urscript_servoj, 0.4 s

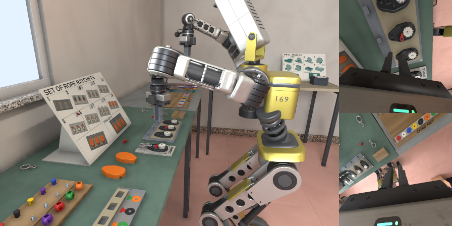R joints 144 56 -114 90 -60 112 -131, 391 -329 314, 0 0 -100, -27 -96 0, 15. L joints 111 25 -111 101 -73 75 -46, 427 77 77, 0 0 -100, -91 42 0, 18. Torso joints 288. Base. Camera 89 1001 425, 28 -91 -31, -96 -29 0
servoj([2.5171, 0.9784, -1.9885, 1.5663, -1.0555, 1.9631, -2.2905]) # right
rq_move(221) # right
servoj([1.9348, 0.4414, -1.9444, 1.7553, -1.2782, 1.3128, -0.7948]) # left
rq_move(213) # left
set_torso([0.288])
set_base([0.000, 0.000, 0.0000])

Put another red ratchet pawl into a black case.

servoj([1.9119, 0.5486, -1.9890, 1.5134, -1.2609, 1.3609, -1.0993]) # left
set_base([0.000, 0.000, -0.0003])
